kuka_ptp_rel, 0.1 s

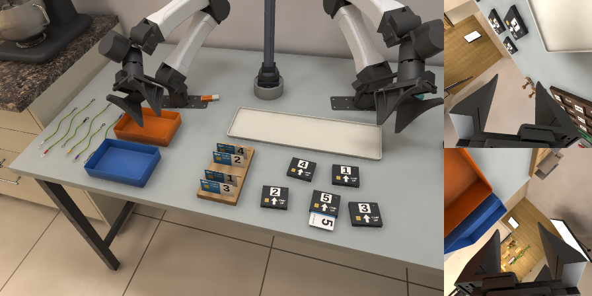R joints -40 -54 156 25 42 9, 280 -312 122, 88 23 -41, 5 81 58, 75. L joints -26 -57 154 29 63 27, 282 301 115, 84 -10 -53, -30 73 -61, 75. Camera 913 29 692, -67 -16 -72, -13 99 -10

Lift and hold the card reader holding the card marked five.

R: PTP_REL {A1 3.66, A2 -1.48, A3 0.48, A4 -2.18, A5 0.90, A6 0.01}
L: PTP_REL {A1 5.78, A2 3.27, A3 -0.98, A4 -1.50, A5 3.41, A6 0.01}
